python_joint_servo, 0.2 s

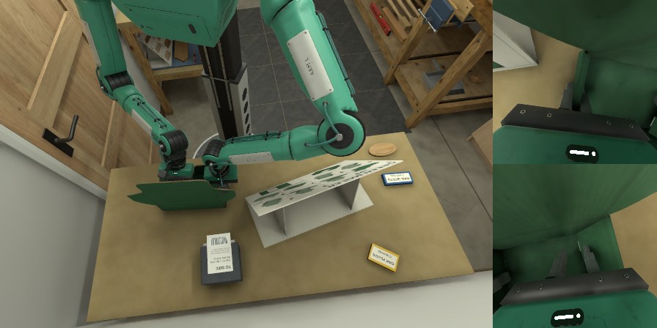R joints 16 8 -64 94 -8 -77 47, 465 50 46, 51 5 -86, 30 -95 11, 32. L joints 47 43 -103 109 32 -67 107, 390 198 19, 15 6 -99, 37 -93 0, 9. Torso joints 925. Base. Camera 668 437 876, -42 -20 -89, -33 94 -6
right.servo_j([0.276, 0.147, -1.111, 1.633, -0.147, -1.340, 0.818])
right.gripper.move(0.032)
left.servo_j([0.825, 0.751, -1.799, 1.904, 0.561, -1.175, 1.862])
left.gripper.move(0.009)
torso.move(0.925)
base.move(0.000, 0.000, 0.000)

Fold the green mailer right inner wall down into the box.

right.servo_j([0.295, 0.132, -1.124, 1.566, -0.167, -1.355, 0.836])
left.servo_j([0.819, 0.745, -1.803, 1.889, 0.558, -1.166, 1.861])
left.gripper.move(0.000)
